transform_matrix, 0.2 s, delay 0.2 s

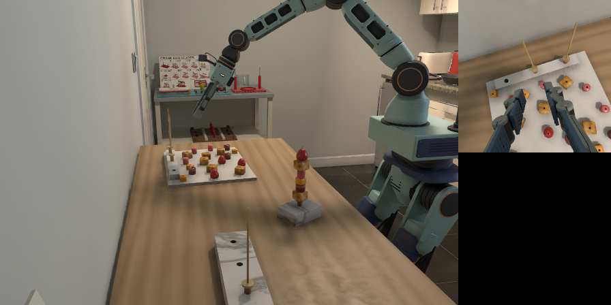R 694 -216 217, 53 -1 -85, -1 -100 0, 34. Base. Camera 794 1160 504, -14 -94 -31, -99 15 -1
matrix: 0.851 -0.012 0.526 0.694 -0.010 -1.000 -0.006 -0.216 0.526 -0.001 -0.851 0.217; gripper: 0.034
base: 0.000 0.000 0.000

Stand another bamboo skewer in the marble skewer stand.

matrix: 0.850 -0.013 0.527 0.746 -0.011 -1.000 -0.007 -0.216 0.527 0.000 -0.850 0.175
